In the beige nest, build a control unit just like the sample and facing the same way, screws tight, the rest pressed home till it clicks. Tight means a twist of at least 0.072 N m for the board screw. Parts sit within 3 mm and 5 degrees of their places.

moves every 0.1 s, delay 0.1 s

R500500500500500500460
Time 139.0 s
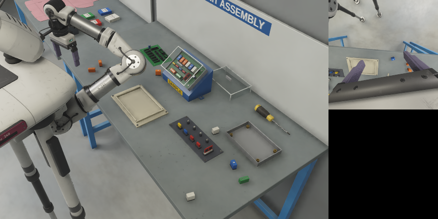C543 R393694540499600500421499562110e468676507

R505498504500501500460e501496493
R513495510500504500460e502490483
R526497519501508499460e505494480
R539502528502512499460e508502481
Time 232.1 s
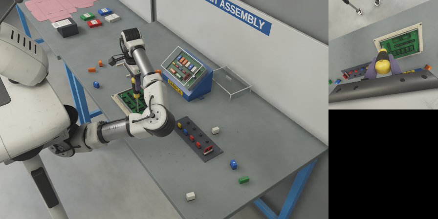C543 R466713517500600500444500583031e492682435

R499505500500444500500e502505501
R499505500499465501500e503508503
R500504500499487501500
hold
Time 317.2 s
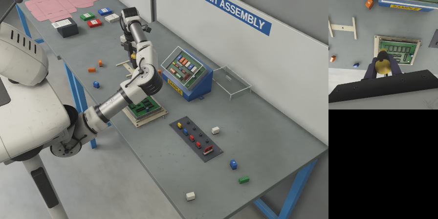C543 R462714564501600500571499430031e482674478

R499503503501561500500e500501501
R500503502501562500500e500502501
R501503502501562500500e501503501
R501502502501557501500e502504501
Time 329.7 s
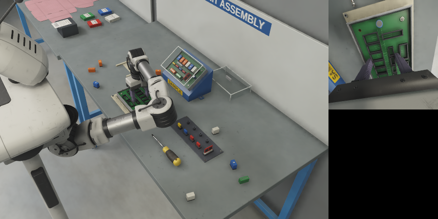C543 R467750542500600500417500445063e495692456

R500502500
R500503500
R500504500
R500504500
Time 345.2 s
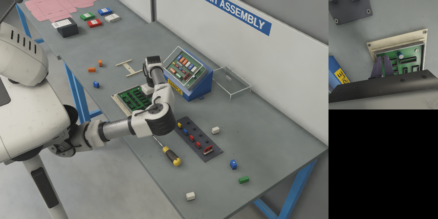C543 R485751530500600500416500445008e493685440

hold
R501503501
R499502501
hold
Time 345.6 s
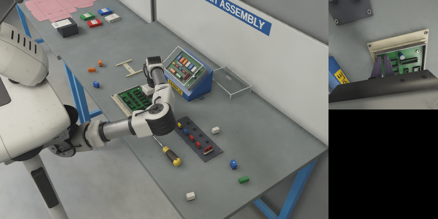C543 R486752530500600500416500445008e494685440

hold
hold
R500499500500500500515
R500499500500500500503
hold
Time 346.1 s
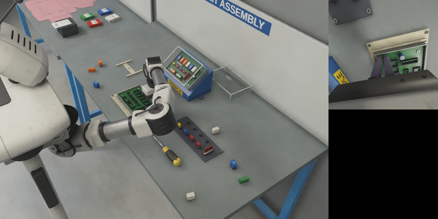C543 R486753530500600500416500445008e494686440

R500499500
R501497501
R500494500
R500490499
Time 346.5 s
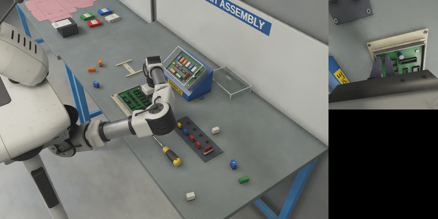C543 R486751530500600500416500445011e493685440

R500486500
R500486500
R500488500
R500493500
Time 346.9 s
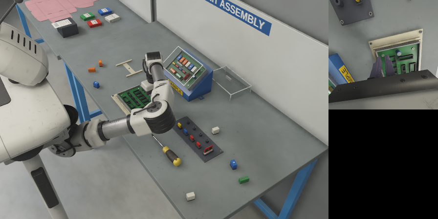C543 R486746530500600500417500445011e493683440

R500497500
hold
hold
R502495493500491500538
R505491484500480500500
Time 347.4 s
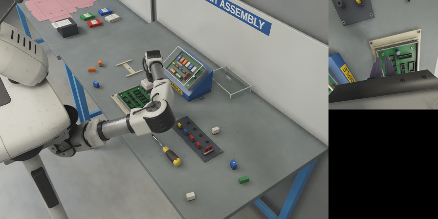C543 R486745530500600500416500445011e492682440

R507490472500467500500e500509471
R509493463500456500500e500516463
R511495458500451500500
R512496457499450500500
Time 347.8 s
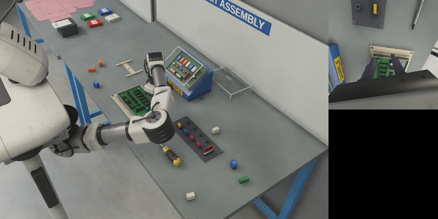C543 R489741519500600500450500414049e492685428

R511496457499449500500
R511496457499448500500
R512496457500448500500
R512497457500449500500e482507461
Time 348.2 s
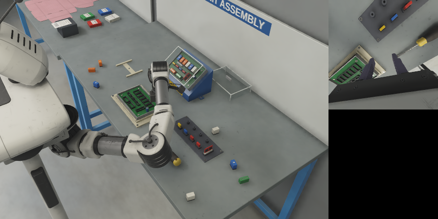C543 R494739501500600500523500403049e489693411

R511497457499449500500e477495462
R511496457499449500500e476495465
R511496457499449500500e476500467
R511498457499449500500e476503469
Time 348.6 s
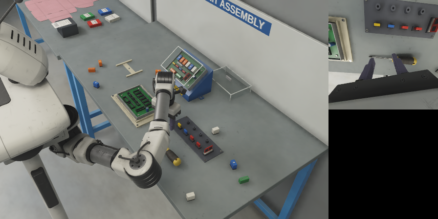C543 R499737482501600501584500445049e480694394

R511501457499448500500e478513471
R511504458499449500500e476508473
R510510464499454501500e474493477
R508515472499462501500e479493483
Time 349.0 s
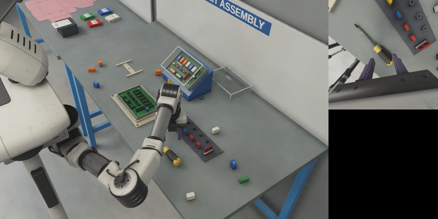C543 R504738463501600501598499518049e470697381

R505514483500475500500
R502511493500488500500
R500506499500496500500
hold
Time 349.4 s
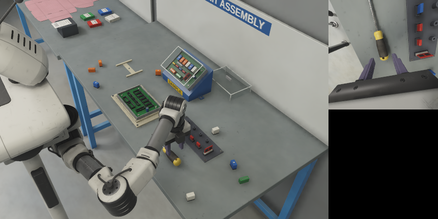C543 R506743455500600501584500555049e464697376

R500501500
hold
hold
hold
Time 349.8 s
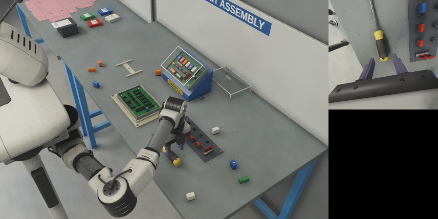C543 R506744455500600501583500555049e464698375

R499512500499500500500
R499524500
R499528500
R500524500
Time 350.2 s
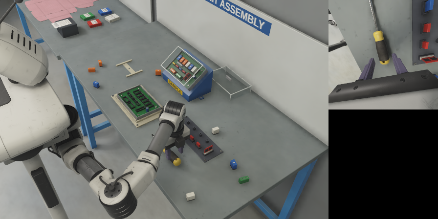C543 R506751455500600500583500555049e464700375

R500520500
R500516500
R500510500
R500504500
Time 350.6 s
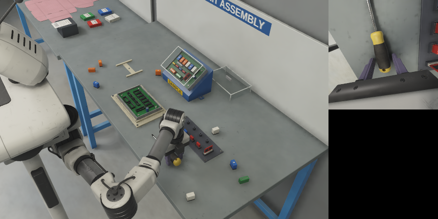C543 R506759455500600499583500555049e464704375

hold
hold
R500500500500501500460
R500500500500501500460
R500500500500500500460
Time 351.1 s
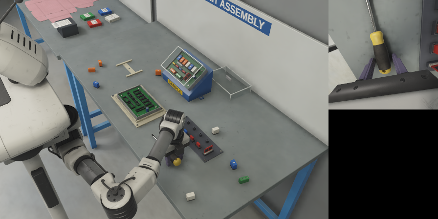C543 R506759455500600500584500555049e464705375

hold
R500500500500500500465
hold
R500497500
R500491500
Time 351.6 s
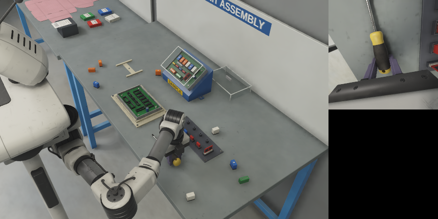C543 R506759455500600500584500555032e464705375

R498483503497500498500
R494475509491500494500
R487468518483500489500
R481462527477500486500
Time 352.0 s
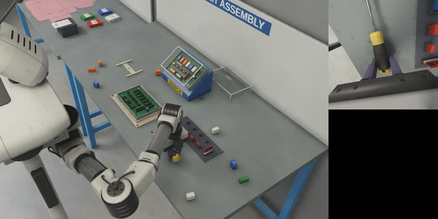C543 R505753457504600494584500555032e466698377

R479462531476500485500
R480468530479500486500
R484480522486500490500
R491493512493500496500
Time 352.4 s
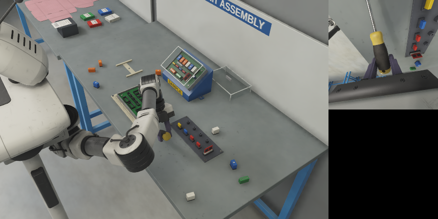C543 R496737469525589462584500555032e477675401

R497501505
hold
hold
hold
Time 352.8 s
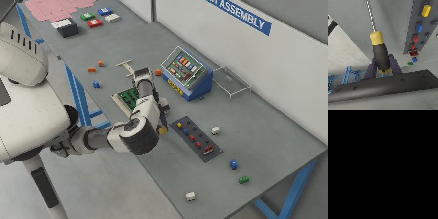C543 R494736472528585456584500555032e479671409

R498504503501500500507
R496507506
R495506507500500500500
R495501508
R493491511504500503500
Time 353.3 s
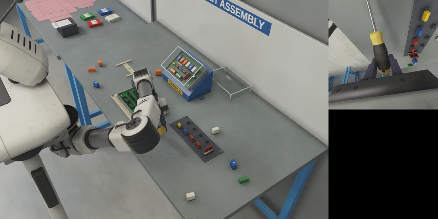C543 R492738474528586457584500554033e480672411

R490483517509500506500
R486479521511500507507
R484478524512500508500
R483479527512500508500
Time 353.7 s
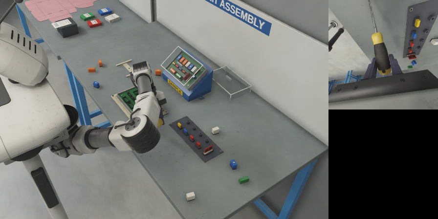C543 R489731480523591465584499554033e480671410

R482481529512499509507
R481484531512500508500
R480488531513500508500
R479492533513500508500
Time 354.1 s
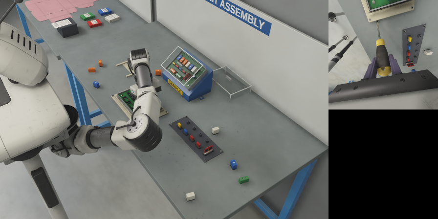C543 R481723492512597481584500554032e482672413

R480496532512500508500
R485499525510500506500
R490501516507500504500
hold
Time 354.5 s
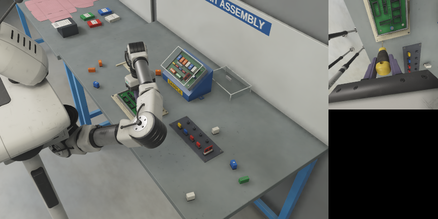C543 R473720504502600497584500554032e485675418

R499502502
R500501501501500501500
hold
hold
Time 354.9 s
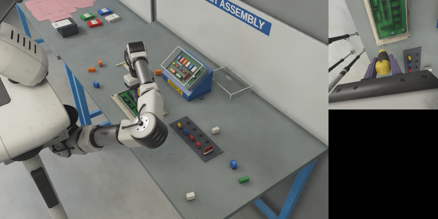C543 R472720506500600500584500554032e486676418

hold
R501499499500500500490
R501496499
R501491499
R501487500500498500500
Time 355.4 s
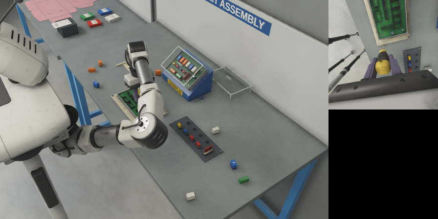C543 R472719506500600500584500554032e486676418

R502486503500487500500
R503486506500475500500
R507486511500463500500
R510486516500454500500
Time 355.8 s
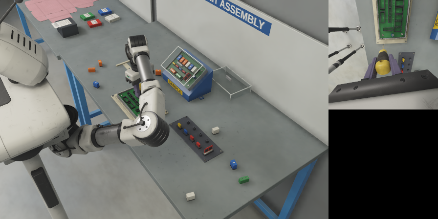C543 R473713508500600500567500574031e487677420

R511488519500450500500e508505524
R511489520500449500500e504499522
R511489519500450500500e501494520
R512491520500450500500e502497522
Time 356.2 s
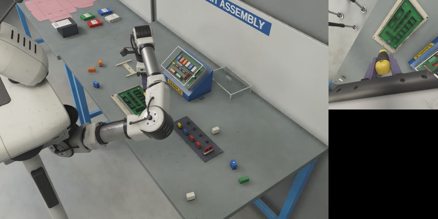C543 R478708516499600500499500600031e491680430

R512492520500449500500e501496520
R512493520500449500500e502499522
R512495521500450500500e499495520
R512499521500451500500e500499520
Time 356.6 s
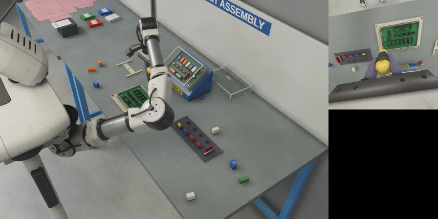C543 R483705525499600500431499573031e491679440

R510504517500456499500
R507510512500463500500
R504511506500477500500
R501508502500489500500
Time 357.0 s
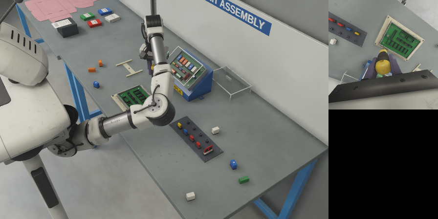C543 R487707531499600499402499521031e492682447

R500504500
hold
R500500500
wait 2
R498506498500503500500
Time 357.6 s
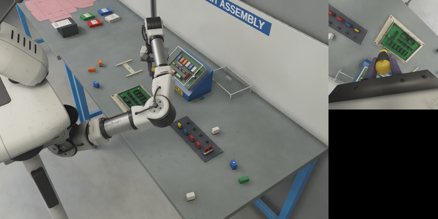C543 R487709531500600499401500516031e493684448

R496511496500505500500
R497511497500505500500
R499507499500507500500
R500505500500522500500
